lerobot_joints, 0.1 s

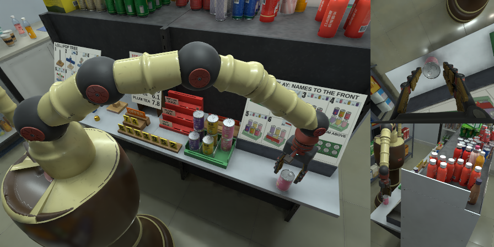R joints 42 63 12 53 0 52 -39, 613 -526 961, 0 0 -100, 5 100 0, 64. Torso joints 412. Base. Camera 33 -592 1702, 48 54 -69, 70 -71 -6
{"j1.pos": 42.2, "j2.pos": 62.9, "j3.pos": 11.8, "j4.pos": 53.1, "j5.pos": 0.0, "j6.pos": 51.9, "j7.pos": -39.1, "grip.pos": 48, "t1.pos": 412.3, "forward.pos": 0.0, "left.pos": 0.0, "turn_left.pos": 0.0}

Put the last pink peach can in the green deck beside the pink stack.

{"j1.pos": 42.1, "j2.pos": 63.7, "j3.pos": 11.8, "j4.pos": 52.5, "j5.pos": 0.0, "j6.pos": 51.6, "j7.pos": -39.1, "grip.pos": 34, "t1.pos": 412.3, "forward.pos": 0.0, "left.pos": 0.0, "turn_left.pos": 0.0}
